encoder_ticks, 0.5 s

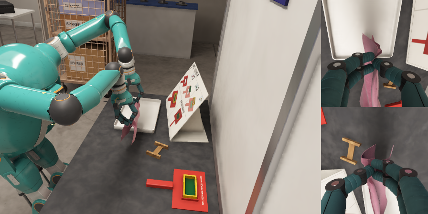R joints 107 49 -70 108 -98 90 82, 498 -57 155, 24 1 -97, -97 1 -24, 0, tips 0 -9 144, 12 3 145, -12 3 145. L joints 132 64 -106 114 -84 65 74, 496 139 154, 23 -1 -97, 97 -1 23, 0, tips 0 5 143, 12 -8 145, -12 -7 145. Torso joints 429. Base. Camera 688 -982 773, -5 87 -50, 99 10 6
3263,2610,1251,3274,936,3072,2986,0,0,-9,144,12,3,145,-12,3,145,3546,2775,839,3346,1094,2783,2890,0,0,5,143,12,-8,145,-12,-7,145,429,0,0,2048

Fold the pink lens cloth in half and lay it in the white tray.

3327,2399,1221,3065,877,3064,2992,0,0,10,133,12,-11,137,-12,-13,137,3530,2941,793,3332,1050,2746,2720,0,0,-4,139,12,-1,143,-12,2,141,429,0,0,2048
